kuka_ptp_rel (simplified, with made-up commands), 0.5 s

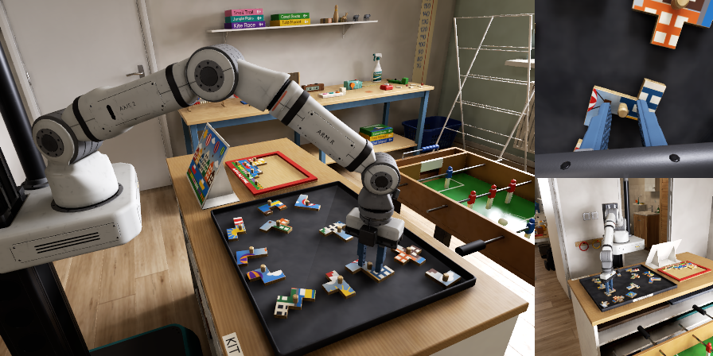R joints 33 66 63 0 52 -66, 644 -375 31, 0 0 -100, 55 -84 0, 28. Torso joints 552. Base. Camera 235 -860 536, 30 85 -42, 93 -36 -5

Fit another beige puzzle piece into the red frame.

PTP_REL {A1 0.00, A2 -0.05, A3 0.19, A4 0.00, A5 -0.13, A6 0.00}
GRIP(0.2)
